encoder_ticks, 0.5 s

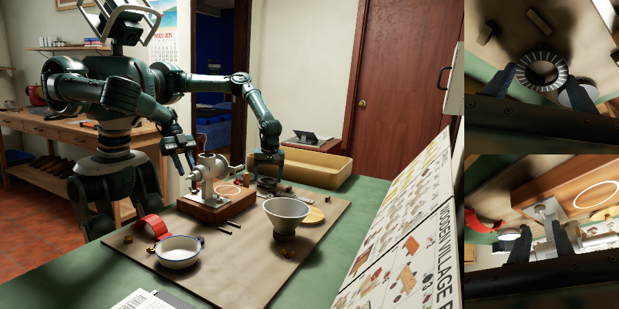R joints 90 7 -111 122 -130 104 -43, 384 -30 128, 64 -22 -73, 33 94 0, 33. L joints 93 33 -122 74 -83 73 -22, 522 276 44, -10 18 -98, -88 -48 0, 79. Torso joints 467. Base. Camera 1022 -749 450, -53 81 -27, 83 55 3
3076,2124,784,3433,565,3228,1561,33,3108,2421,655,2888,1107,2875,1795,79,467,0,0,2048

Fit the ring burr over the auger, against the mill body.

3076,2124,784,3433,565,3229,1561,33,3130,2431,661,2906,1112,2894,1798,74,468,0,0,2048
